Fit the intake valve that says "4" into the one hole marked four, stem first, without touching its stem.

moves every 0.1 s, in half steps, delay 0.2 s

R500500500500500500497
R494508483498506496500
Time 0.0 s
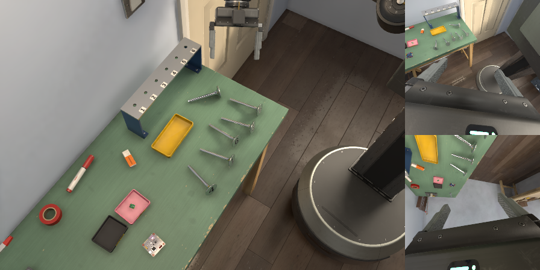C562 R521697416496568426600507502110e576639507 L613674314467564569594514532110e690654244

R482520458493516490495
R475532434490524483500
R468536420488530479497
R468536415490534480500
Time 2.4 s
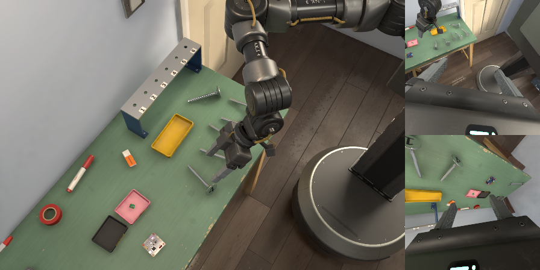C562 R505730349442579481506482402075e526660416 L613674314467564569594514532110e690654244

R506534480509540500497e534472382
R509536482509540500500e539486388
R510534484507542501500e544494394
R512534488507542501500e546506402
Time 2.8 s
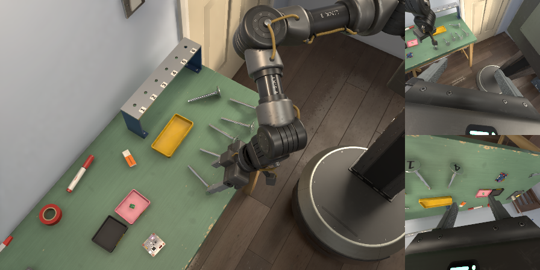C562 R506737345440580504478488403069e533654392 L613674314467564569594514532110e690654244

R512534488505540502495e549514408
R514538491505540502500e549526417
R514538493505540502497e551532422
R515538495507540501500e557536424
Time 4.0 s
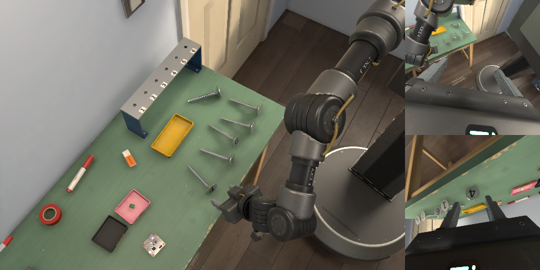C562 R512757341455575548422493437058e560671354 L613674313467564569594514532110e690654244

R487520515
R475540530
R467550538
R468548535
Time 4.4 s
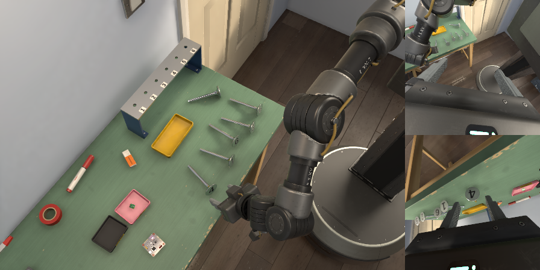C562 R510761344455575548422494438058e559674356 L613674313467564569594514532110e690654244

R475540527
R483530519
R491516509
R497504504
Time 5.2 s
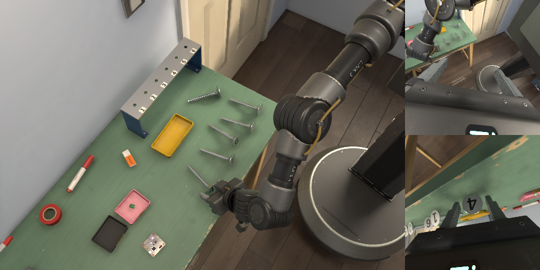C562 R504770350455575548422494438058e556681359 L613674314467564569594514532110e690654244

R500500500500500500460
R500500500500500500460
R500500500500500500490
R500500500500500500490
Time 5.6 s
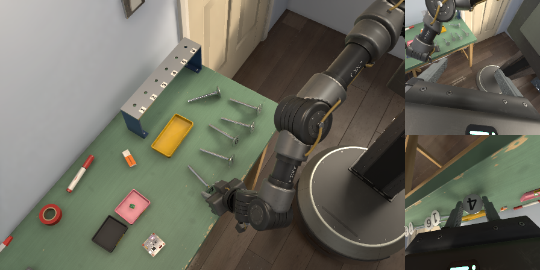C562 R504770350456575548422494438044e557682359 L613674314467564569594514532110e690654244

R500500500500500500490
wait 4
R499472507495502503500
R494442514490504503500
R486422522479510501500
R483424530470514501500e427396588
R482426536463516502500e430402603
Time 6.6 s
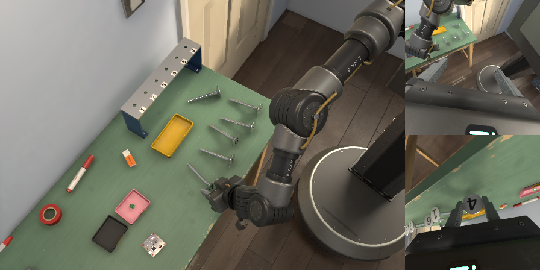C562 R503763352455577545421490440044e548669367 L613674313467564569594514532110e690654244

R480428541461518503500e438412615
R479432544463518502500
R476436547463518502500
R475440550463518502500
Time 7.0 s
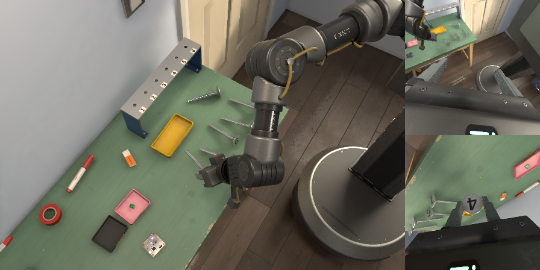C562 R499748359458586529415474454044e535651389 L613674313467564569594514532110e690654244

R474442552463518502500
R476444556464518499500
R477448558464518499500
R476450560464520499500
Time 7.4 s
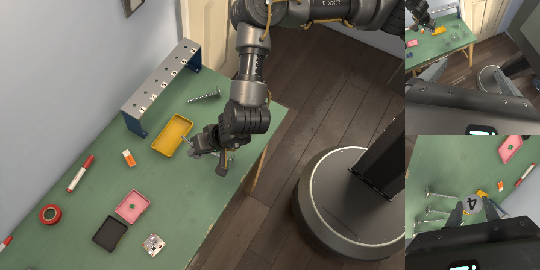C562 R494736369459591511411463474044e529643417 L613674313467564569594514532110e690654244

R475452563465520501500
R475454563465520501500
R476458565465522501500e525514626
R478460566466522499500e531522620
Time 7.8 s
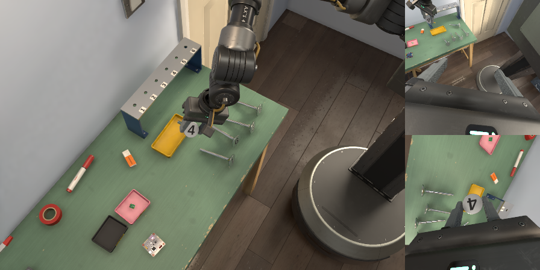C562 R489726382460591493409459496044e530643446 L613674313467564569594514532110e690654244

R479462568466522499500e536534616
R479464568467522500500e541540607
R479468572467524500500
R479470572467524500500
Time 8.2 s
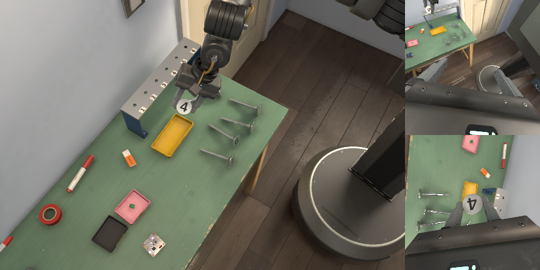C562 R485718395458588477410462520044e537649469 L613674314467564569594514532110e690654244

R481472571467524500500
R482476573469524500500
R485478574470526501500
R486480576468526502500
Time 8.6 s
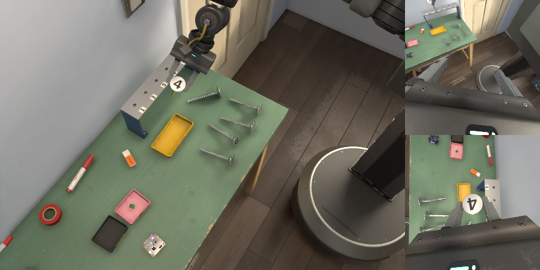C562 R480712410453581465415470544044e547661487 L613674314467564569594514532110e690654244

R486484578468526502500
R488488577470526501500e558568546
R490492576470526501500e555570536
R492496575470528503500e554568529
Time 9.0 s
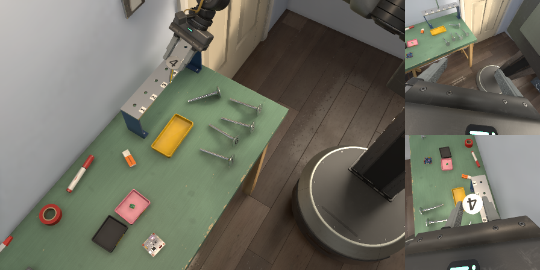C562 R477708426445572456425482564044e559675498 L613674314467564569594514532110e690654244

R493500577470526503500e557566526
R498504570477522502500
R500510560483516502500
R500506533490508503500
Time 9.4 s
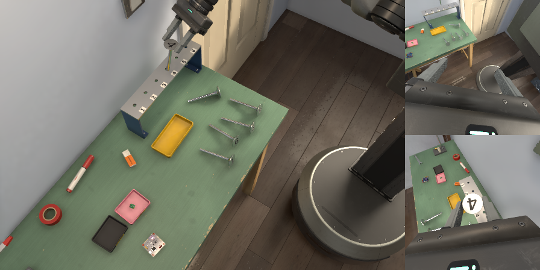C562 R475708441436561453439496579044e570688504 L613674314467564569594514532110e690654244

R501504511
hold
hold
hold
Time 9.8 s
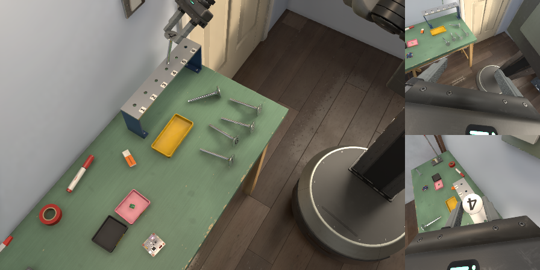C562 R476709447433558453443501582044e573691505 L613674314467564569594514532110e690654244

hold
hold
R500498500
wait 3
R499510503
R497522504
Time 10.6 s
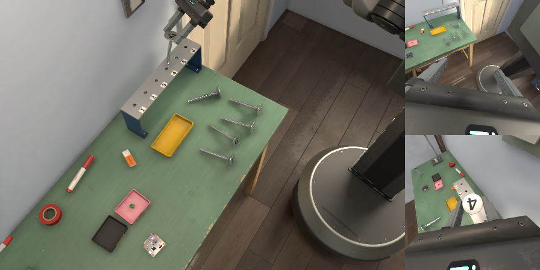C562 R475709447433558453443501582044e573691505 L613674314467564569594514532110e690654244

R496526502
R496522497
R496518495500502500500
R493514495499502498500
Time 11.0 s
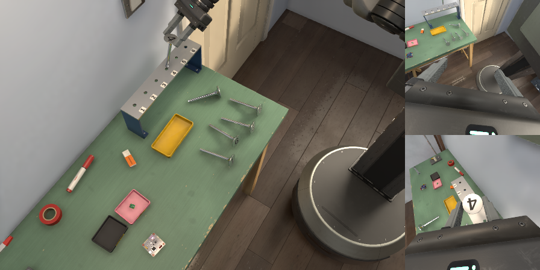C562 R475714448433558453443501582044e574692505 L613674314467564569594514532110e690654244

R489508492506500490500e471478490
R482504486513500481500e447450481
R475504481518500473500
R473506482520500473500
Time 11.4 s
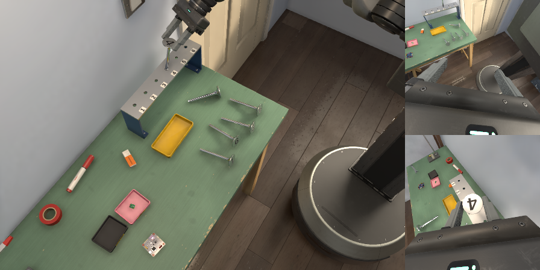C562 R472716446437564456443501582044e568687503 L613674314467564569594514532110e690654244

R483502488514500482500
R496498495505500493500
hold
hold
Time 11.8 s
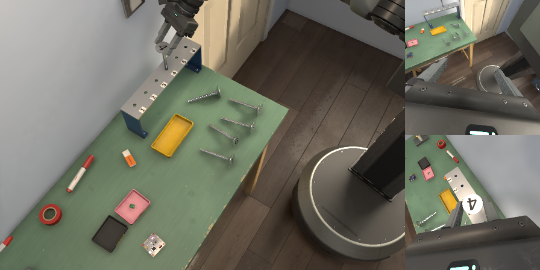C562 R469717443447576463443501582044e558675498 L613675313467564569594514532110e690654244

hold
R500516500
R500532500
R503548501500502500500
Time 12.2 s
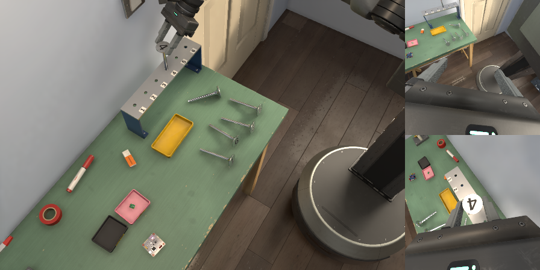C562 R469718443447576462443501582044e558676498 L613674314467564569594514532110e690654244

R503554501
R501558502
R500556500
R500548500
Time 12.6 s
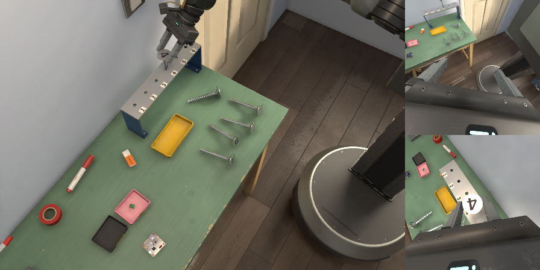C562 R469729443447576463444501583044e560677499 L613674314467564569594514532110e690654244

R502540499e498490501
R503530501
R503522501
R501510502
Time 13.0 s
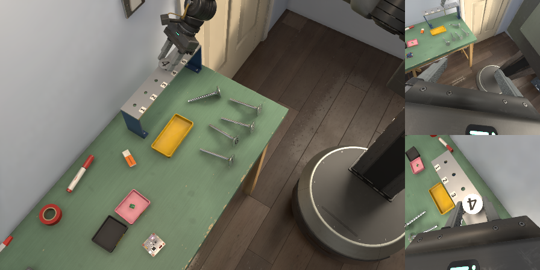C562 R469738443447576463444501583044e560676499 L613674314467564569594514532110e690654244

R501504502
hold
hold
R501502502502500499522
hold
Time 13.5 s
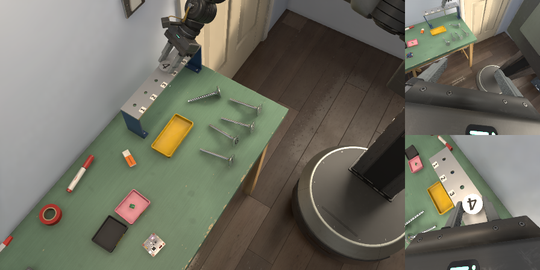C562 R469739443446576463444501583044e560676499 L613674313467564569594514532110e690654244

hold
hold
R502494499
R504474500
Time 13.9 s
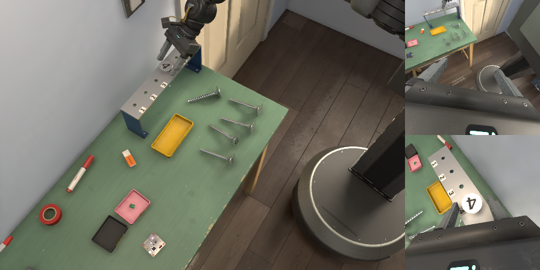C562 R469740444447576463444501583066e559676499 L613674314467564569594514532110e690654244

R509452505
R513432509
R517422512
R519420511
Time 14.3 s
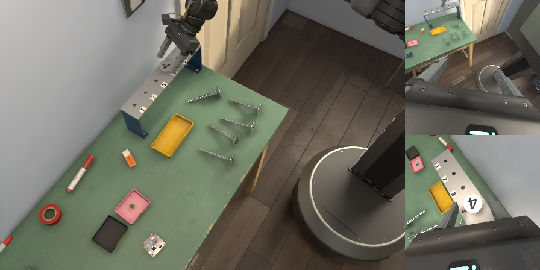C562 R470733444446576463444500583066e561676500 L613674314467564569594514532110e690654244

R517430512
R510456506
hold
hold
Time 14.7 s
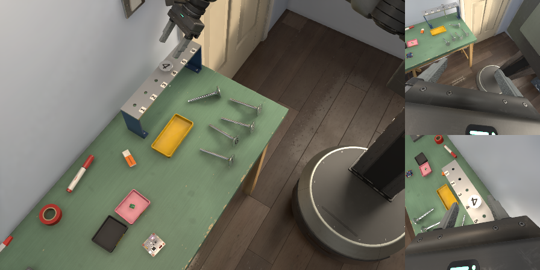C562 R474718447446576463444500583066e563676502 L613674314467564569594514532110e690654244

hold
hold
R502498499
hold
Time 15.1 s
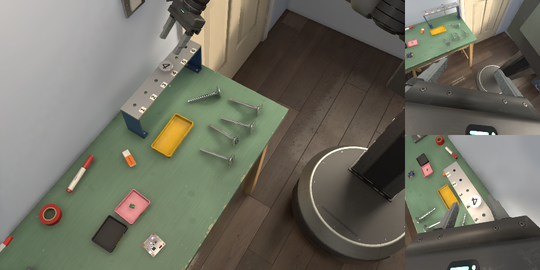C562 R474718447447576463444500583066e563676501 L613674314467564569594514532110e690654244

hold
hold
hold
hold
